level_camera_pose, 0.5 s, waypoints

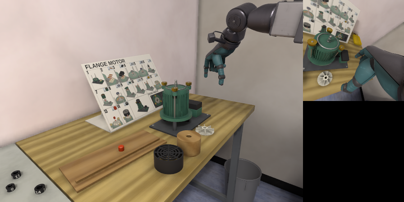R 224 168 717, 0 100 0, -23 0 97, 62, tips 15 -8 122, 16 102 119, 7 37 87, -9 32 78, -18 32 70. Base. Camera 1194, -1 33 94, 100 4 0
R556542429500600500477500597062t500500500i500500500m500500500r500500500l500500500 B500500500

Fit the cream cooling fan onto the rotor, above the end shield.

R551564424500600500477500597036t499520500i499485503m500499500r500500499
